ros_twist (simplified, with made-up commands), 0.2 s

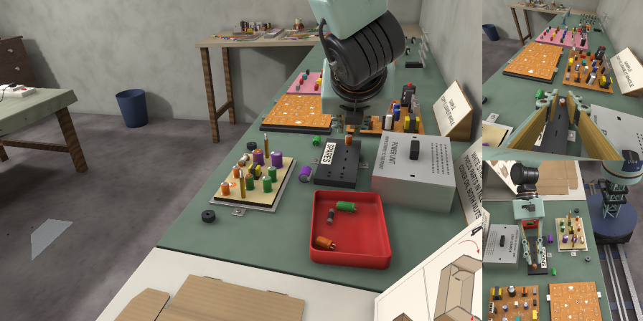R 791 -630 75, 73 6 -68, 7 -100 -2, 25. Camera -7 -659 417, 82 32 -48, 32 -94 -9

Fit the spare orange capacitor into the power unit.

twist: {linear: {x: 0.014, y: 0.004, z: 0.014}, angular: {x: 0.08, y: 0.23, z: 0.48}}
gripper: {position: 0.025}
